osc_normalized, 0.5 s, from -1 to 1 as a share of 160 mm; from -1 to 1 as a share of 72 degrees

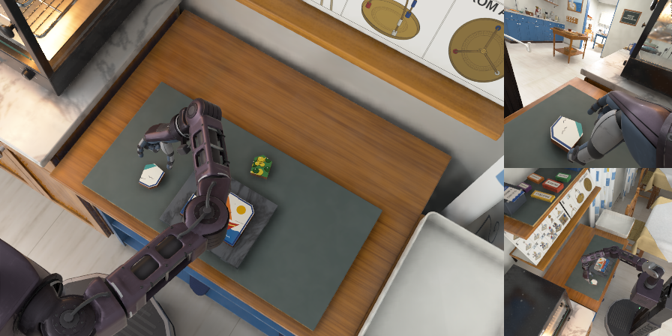R 476 -8 65, -42 -7 -90, -16 99 0, 43, tips 13 2 105, 13 77 105, 6 37 62, -8 34 55, -18 33 50. Base. Camera 115 -467 1402, 33 17 -93, 53 -85 3

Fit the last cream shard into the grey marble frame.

[-0.056, -0.004, -0.039, 0.000, -0.005, 0.005, -0.06, 0.000, 0.000, 0.000, 0.000, 0.000, 0.000, 0.000, 0.000, 0.000, 0.000, 0.000, 0.000, 0.000, 0.000, 0.000, 0.000, 0.000, 0.000]
